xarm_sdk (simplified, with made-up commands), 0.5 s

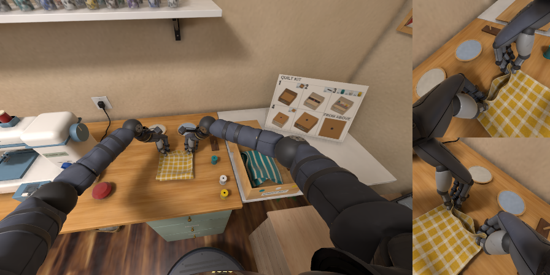R 601 10 33, -33 21 -92, 91 35 -24, 0, tips 16 47 123, 21 61 125, 4 55 126, -12 53 122, -28 55 109. L 613 124 31, -36 -16 -92, -86 45 25, 0, tips 15 -39 125, 21 -54 127, 4 -54 126, -13 -49 122, -28 -51 110. Base. Head -8 48. Camera 129 -11 658, 66 -9 -74, -14 -99 0
right.set_servo_cartesian([601.2, 9.7, 32.7, -165.2, -17.6, 106.4])
right.set_gripper_position(0)
right.move_thumb(16.1, 47.5, 122.6)
right.move_index(20.6, 61.2, 125.3)
right.move_middle(4.0, 55.2, 125.6)
right.move_ring(-12.3, 52.9, 121.8)
right.move_little(-27.9, 54.8, 109.1)
left.set_servo_cartesian([613.2, 123.9, 31.3, 164.6, -17.3, -112.7])
left.set_gripper_position(0)
left.move_thumb(15.3, -39.4, 125.0)
left.move_index(21.1, -54.0, 126.6)
left.move_middle(3.7, -54.0, 125.7)
left.move_ring(-12.7, -48.8, 121.8)
left.move_little(-28.0, -51.3, 109.7)
base.move(0.0, 0.0, 0.0)
head.move(-8.0, 47.9)

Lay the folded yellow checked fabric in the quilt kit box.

right.set_servo_cartesian([601.1, 9.7, 32.9, -165.2, -17.6, 106.4])
right.set_gripper_position(210)
right.move_thumb(15.2, 27.9, 124.0)
right.move_index(20.7, 65.1, 125.0)
right.move_middle(4.6, 66.5, 124.7)
right.move_ring(-12.3, 66.4, 121.8)
right.move_little(-27.9, 67.3, 109.1)
left.set_servo_cartesian([613.1, 124.0, 31.6, 164.6, -17.3, -112.7])
left.set_gripper_position(209)
left.move_thumb(15.4, -28.3, 124.5)
left.move_index(21.0, -66.2, 125.4)
left.move_middle(4.0, -66.1, 124.9)
left.move_ring(-12.2, -66.4, 121.8)
left.move_little(-27.1, -67.9, 108.8)
base.move(-0.1, 0.0, 0.0)
